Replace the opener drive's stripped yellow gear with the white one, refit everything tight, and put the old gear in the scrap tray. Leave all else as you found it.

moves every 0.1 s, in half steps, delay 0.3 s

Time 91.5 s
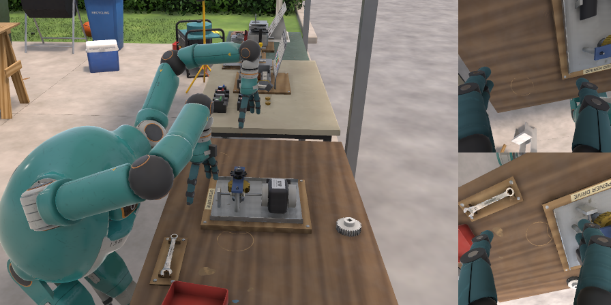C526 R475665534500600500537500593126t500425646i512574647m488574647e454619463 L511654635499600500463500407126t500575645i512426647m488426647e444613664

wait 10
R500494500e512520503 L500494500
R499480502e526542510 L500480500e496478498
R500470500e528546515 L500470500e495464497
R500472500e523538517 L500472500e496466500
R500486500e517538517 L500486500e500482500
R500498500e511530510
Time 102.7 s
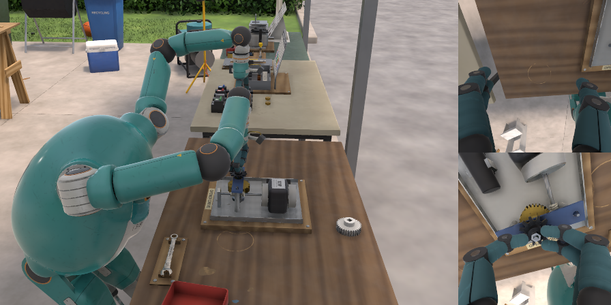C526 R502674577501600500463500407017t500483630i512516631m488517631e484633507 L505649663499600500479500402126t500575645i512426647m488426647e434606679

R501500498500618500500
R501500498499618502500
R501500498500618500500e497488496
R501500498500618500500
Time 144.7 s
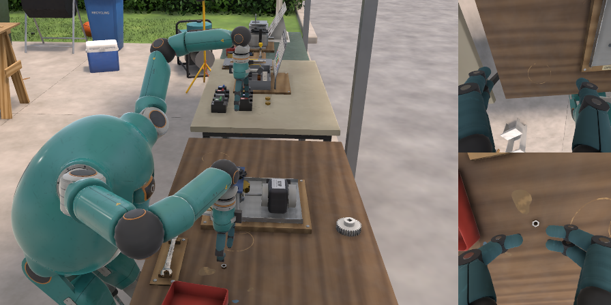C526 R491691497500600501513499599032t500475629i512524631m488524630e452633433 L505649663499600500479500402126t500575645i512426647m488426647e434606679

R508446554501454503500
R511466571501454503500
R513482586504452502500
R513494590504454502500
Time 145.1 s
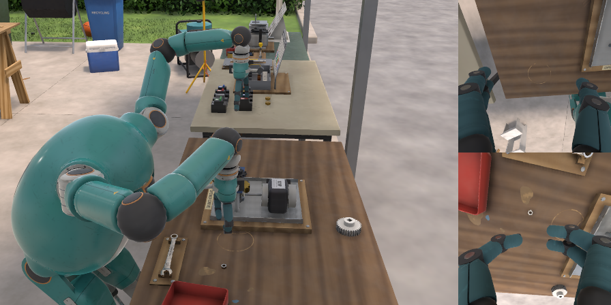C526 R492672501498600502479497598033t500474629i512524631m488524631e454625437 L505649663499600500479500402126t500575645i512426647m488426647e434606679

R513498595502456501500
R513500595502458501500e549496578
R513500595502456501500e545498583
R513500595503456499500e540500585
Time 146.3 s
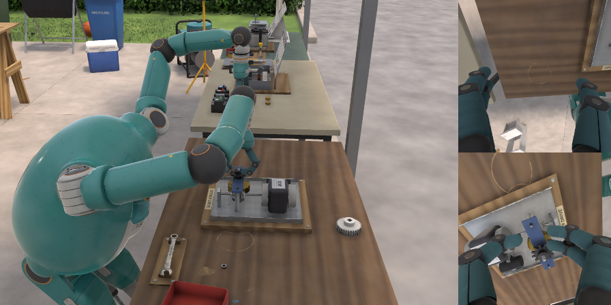C526 R500667560492600500406493533033t500474629i512524631m488524631e482624490 L505649663499600500479500402126t500575645i512426647m488426647e434606679

R502500528503486499500
hold
R501500503
hold
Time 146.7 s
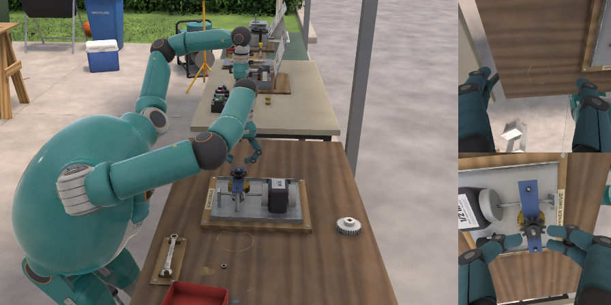C526 R502667575492600500401492509033t500474629i512524631m488524631e482625506 L505649663499600500479500402126t500575645i512426647m488426647e434606679

hold
R501510498
R499522497
R499536497500498500500
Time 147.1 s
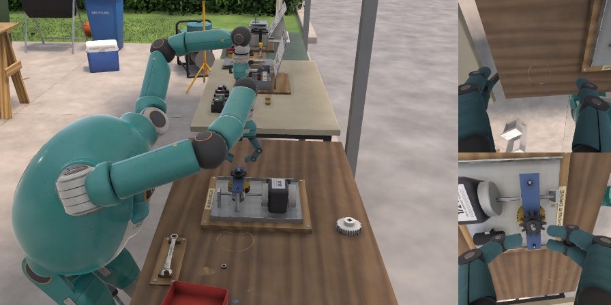C526 R502667577493600500401493507033t500474629i512524631m488524631e482625508 L505649663499600500479500402126t500575645i512426647m488426647e434606679

R500544500
R500538500
R500524500501500498500
R500512500
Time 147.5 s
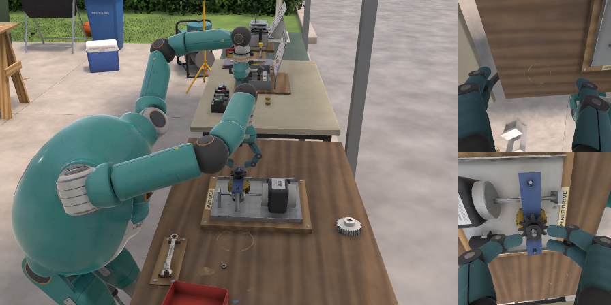C526 R502673577493600500400493506033t500474629i512524631m488524631e483628507 L505649663499600500479500402126t500575645i512426647m488426647e434606679

hold
hold
Rt500505500i500496500m500496500
Ri500495500m500495500
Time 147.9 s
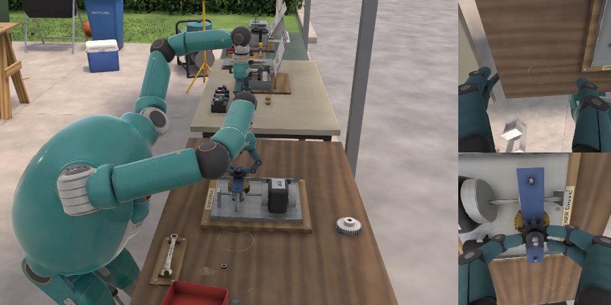C526 R502677577493600501400493506033t500474629i512524631m488524631e484631506 L505649663499600500479500402126t500575645i512426647m488426647e434606679

Ri500495500m500495500
Rt500503500i500495500m500495500
Ri500495500m500495500
Rt500502500i500495500m500495500
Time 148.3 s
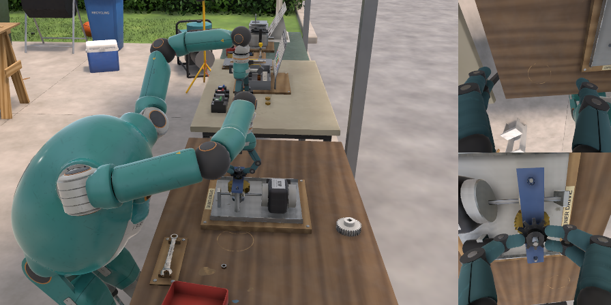C526 R502677577493600501400493506025t500479629i512521631m488521631e484631506 L505649663499600500479500402126t500575645i512426647m488426647e434606679

Rt500503500i500495500m500495500
Rt500498500i500495500m500501500
Rt500503498i500498498m500498498
Rt500507496i500496497m500494497
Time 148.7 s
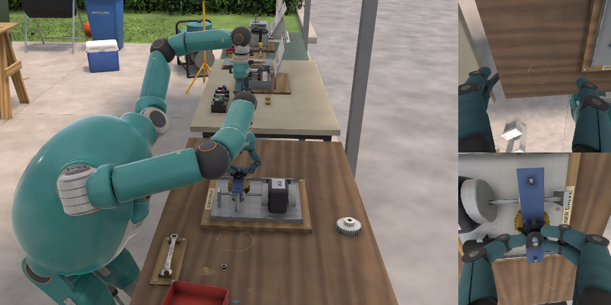C526 R502677577493600501400493506019t500480630i512516631m488516631e484631506 L505649663499600500479500402126t500575645i512426647m488426647e434606679

hold
Rm500495498
Rt500507497i500494497m500493497
hold
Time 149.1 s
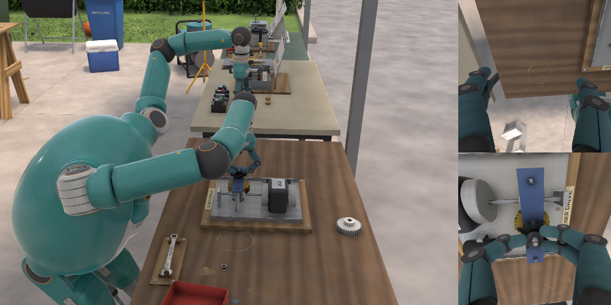C526 R502677577493600501400493506017t500481629i512515630m488516630e484631506 L505649663499600500479500402126t500575645i512426647m488426647e434606679

hold
R500492500
R500482500
R500468500
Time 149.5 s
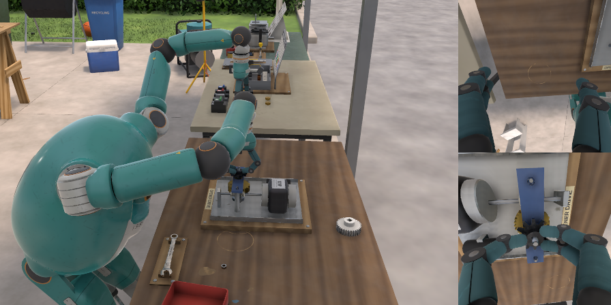C526 R502677577493600501400493506017t500481629i512515630m488516630e484631506 L505649663499600500479500402126t500575645i512426647m488426647e434606679

R501460498e493470506
R499464493500504500500
R496472480500510500500
R491480458500522500500t500508496i500493496m500492496
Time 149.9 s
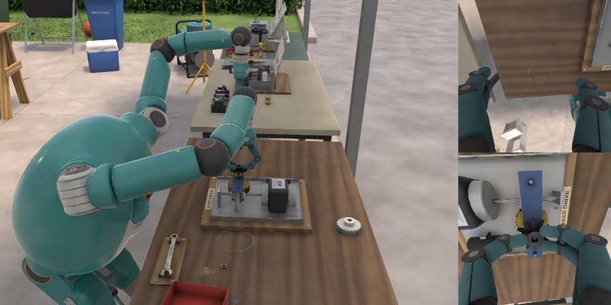C526 R502672577493600501400493506017t500481629i512515630m488516630e483629506 L505649663499600500479500402126t500575645i512426647m488426647e434606679

R487488439499534502500t500509495i500492496m500491496
R484494422499544502500t500510495
R482498412500548500500e490494403
R480498407500550500500e482490401
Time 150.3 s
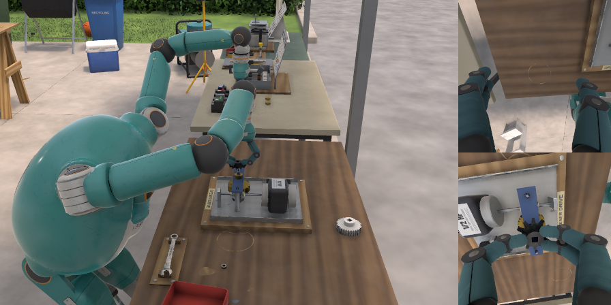C526 R500667570494600502402493518017t500481629i512515630m488516630e482625501 L505649663499600500479499402126t500575645i512426647m488426647e434606679

R480498407499550502500e475492402
R481500409499550502500
R480502411499550502500
R481512414499552502500
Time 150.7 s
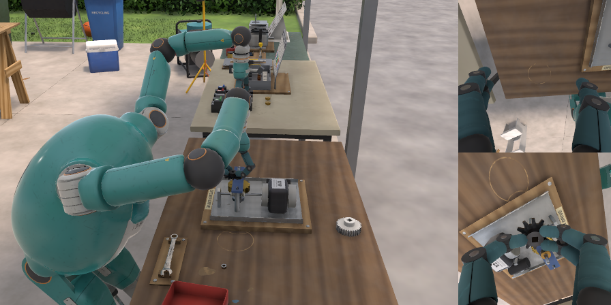C526 R496666551495600504415493552017t500481629i512515631m488516631e480624481 L505649663499600500479499402126t500575645i512426647m488426647e433606679

R483520419499556502500
R485540433499558502500
R488560450499558502500e467514447
R494576471499554502500
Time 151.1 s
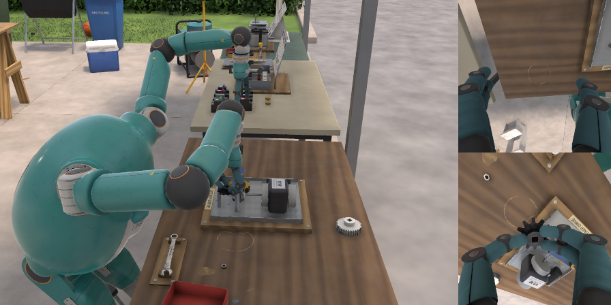C526 R492668532496600506441493581017t500481629i512515631m488516631e473624461 L505649663499600500479499402126t500575645i512426647m488426647e433606679

R498584486500550500500
R498588495500548500500
R498584499500542500500
R500572500500530500500
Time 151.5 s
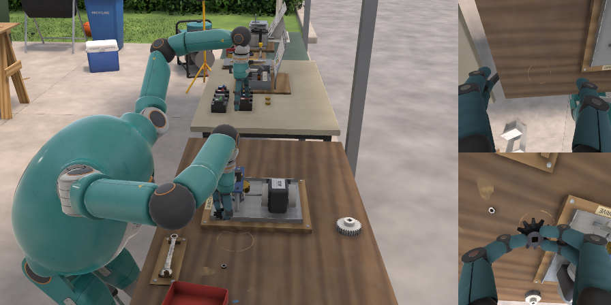C526 R490682522498600507480493598017t500481629i512515631m488516631e466628448 L505649663499600500479500402126t500575645i512426647m488426647e434606679

R500560500500516500500
R500542500500506500500e504514502
R499526502
R500512500
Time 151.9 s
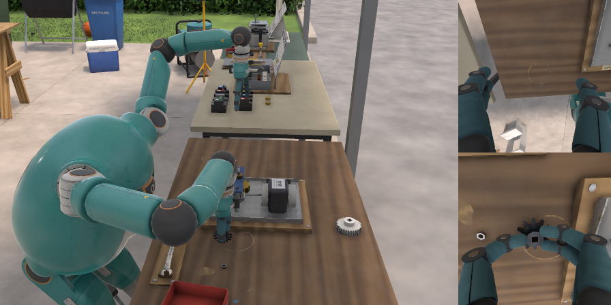C526 R490699522500600507507493599017t500481629i512515631m488516631e467636446 L505649663499600500479500402126t500575645i512426647m488426647e434606679

hold
hold
hold
R500502500
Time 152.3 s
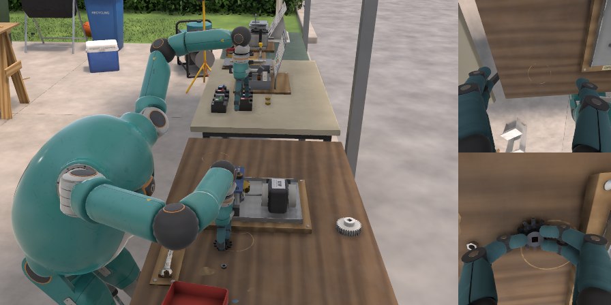C526 R490704522500600507508493599017t500481629i512515631m488516631e467639447 L505649663499600500479500402126t500575645i512426647m488426647e434606679

R500506500498500499500
R497510501
R497510501t500508496i500493496m500492496
R500500500t500503499i500497499m500497499
Rt500499500i500501500m500501500
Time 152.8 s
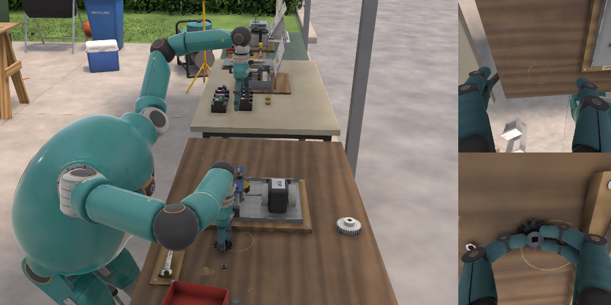C526 R490705522501600507508493599017t500481629i512515631m488516631e468639447 L505649663499600500479500402126t500575645i512426647m488426647e434606679

Rt500498500i500502500m500502500
Rt500497500i500504500m500504500
Rt500496500i500505500m500505500
Rt500494500i500508500m500507500
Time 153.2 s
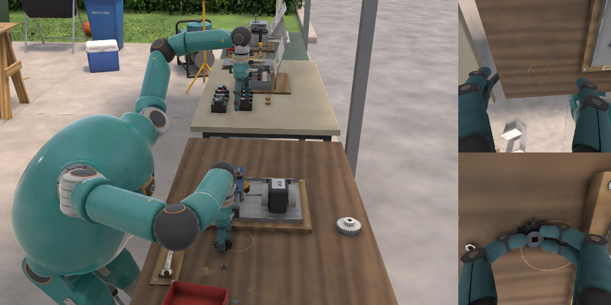C526 R490705522501600507508493599018t500480629i512515631m488516631e468639447 L505649663499600500479500402126t500575645i512426647m488426647e434606679

Rt500496500
Rt500497501
hold
hold
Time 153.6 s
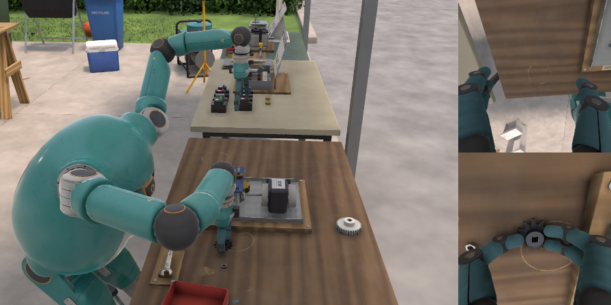C526 R490705522501600507508493599029t500476629i512522631m488522631e468639447 L505649663499600500479500402126t500575645i512426647m488426647e434606679

hold
R500488500
R500474500500498500500t500499500i500501500m500501500
R500454500500488500500
R500436500500478500500
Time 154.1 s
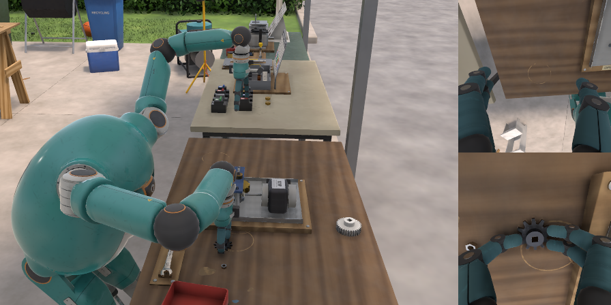C526 R490705522500600507508493599033t500474630i512525631m488524631e468639447 L505649663499600500479500402126t500575645i512426647m488426647e434606679

R500422500500468500500
R502412501500460500500
R504410506500454500500e499460513
R504414515500452500500e506460525
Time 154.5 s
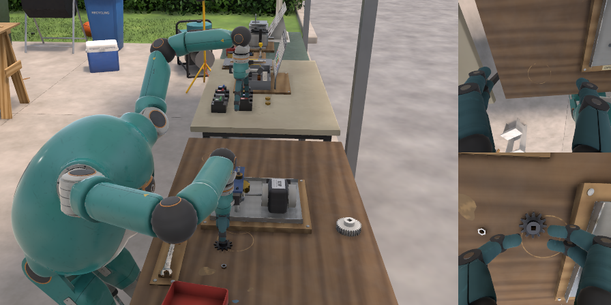C526 R490694522500600507497493600035t500473630i512525631m488525631e467635447 L505649663499600500479500402126t500575645i512426647m488426647e434606679

R507426532500450500500e518470537
R510444549500448500500e530478554
R515466567500448500500e538486569
R518480579500448500500
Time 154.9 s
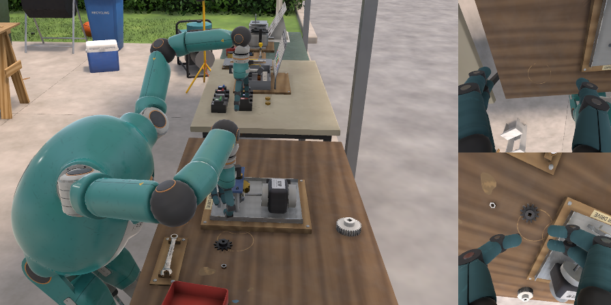C526 R491675524498600506463493593035t500473630i512525631m488525631e467627450 L505649663499600500479500402126t500575645i512426647m488426647e434606679

R519492586500448500500
R518498588500450500500
R518500588501452498500
R518500588503452499500e522500590
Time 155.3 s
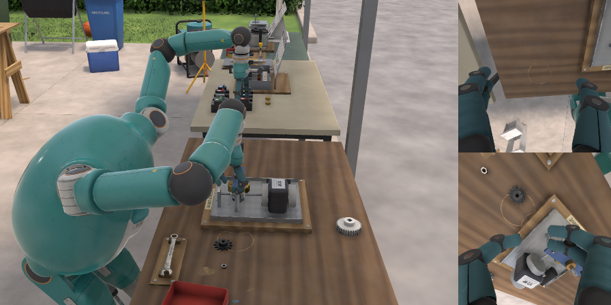C526 R494668539495600505430493571035t500473630i512525631m488525631e474624464 L505649663499600500479500402126t500575645i512426647m488426647e434606679

R518502588503452499500
R519504586501452498500
R518506579501456498500
R515510567501462498500
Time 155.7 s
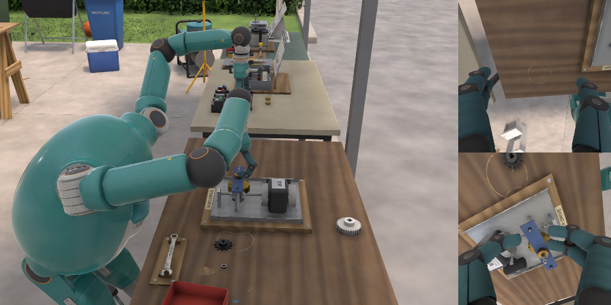C526 R498667559493600503409493540035t500473630i512525631m488525631e481625484 L505649663499600500479500402126t500575645i512426647m488426647e434606679

R510514544500476500500
R506516525500486500500
R502510510
hold
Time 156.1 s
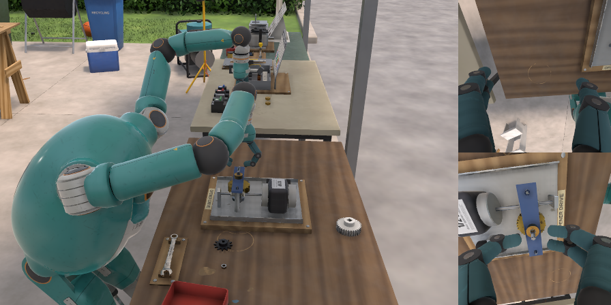C526 R501669575493600501401493511035t500473630i512525631m488525631e483626503 L505649663499600500479500402126t500575645i512426647m488426647e434606679

hold
R500510500
R500522500
R500536500e503514493
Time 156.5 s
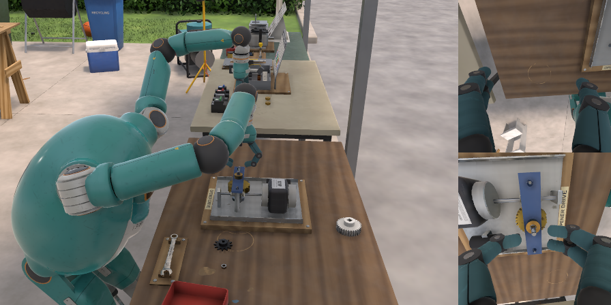C526 R502671577493600500401493507035t500473630i512525631m488525631e483628507 L505649663499600500479500402126t500575645i512426647m488426647e434606679

R500544500501500498500e504514491
R500538500
R500526500
R500512500
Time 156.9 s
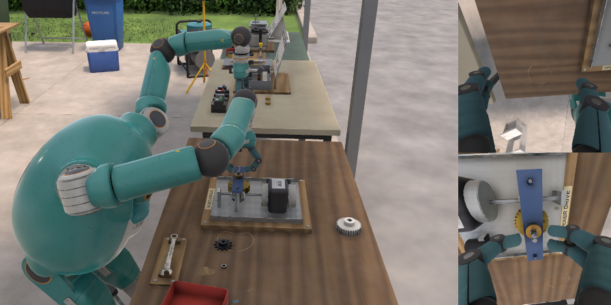C526 R502677577493600501400493507035t500473630i512525631m488525631e483630506 L505649663499600500479500402126t500575645i512426647m488426647e434606679

hold
hold
Rt500506500i500495500m500495500
hold
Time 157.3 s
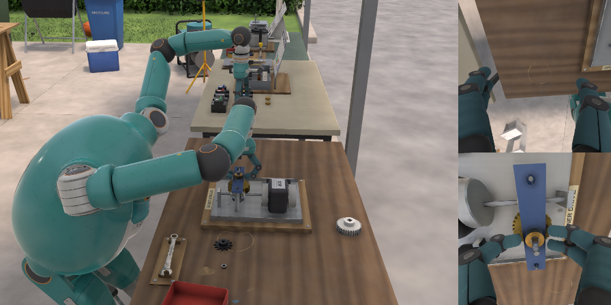C526 R502681577494600501400494507035t500473630i512525631m488525631e484632505 L505649663499600500479500402126t500575645i512426647m488426647e434606679

Ri500495500m500495500
Rt500498500i500495500m500495500
R498500499i500495500m500495500
Ri500495500m500495500
Ri500495500m500495500
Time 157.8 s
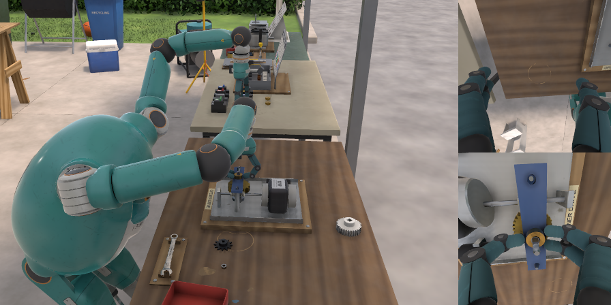C526 R502681577494600501400494507026t500477630i512521631m488520631e484632505 L505649663499600500479500402126t500575645i512426647m488426647e434606679

Ri500495500m500500499
Ri500495500m500501500
Rt500504499i500499499m500499499
Rt500508497i500497497m500495498
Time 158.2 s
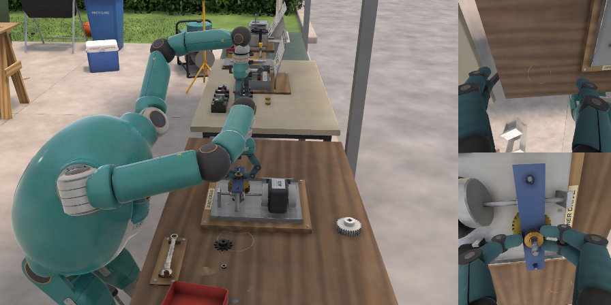C526 R502681577494600501400494507023t500475630i512515631m488515631e484632505 L505649663499600500479500402126t500575645i512426647m488426647e434606679

Rt500512495i500493495m500491496
hold
Ri500492496m500492497
hold
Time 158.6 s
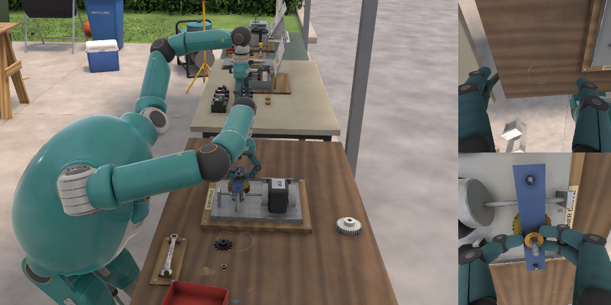C526 R502681577494600501400494507021t500476630i512514631m488516630e484632505 L505649663499600500479500402126t500575645i512426647m488426647e434606679

hold
R500494500
R500486500
R500466500t500511494m500491496
R502452501t500509495i500492495m500491495
